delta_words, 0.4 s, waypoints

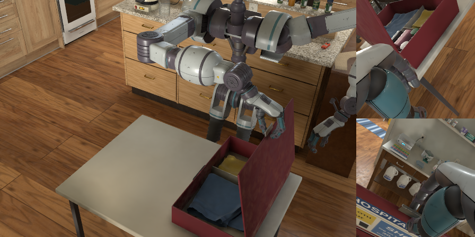R 359 924 1150, 12 99 -6, 84 -13 -52, 16, tips 22 40 154, 29 76 154, 6 76 155. L 697 1246 1436, 0 100 0, 88 0 47, 40, tips 21 -28 153, 30 -89 154, 6 -89 154. Base. Camera 1360, 1 60 80, 100 -1 0

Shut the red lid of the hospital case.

R left 11 down 3 away 7 tipnear 1 tipright 1 close 1t500500500i500500500m500500500 L right 0 close 1t500501500i500500500m500500500 B500500500
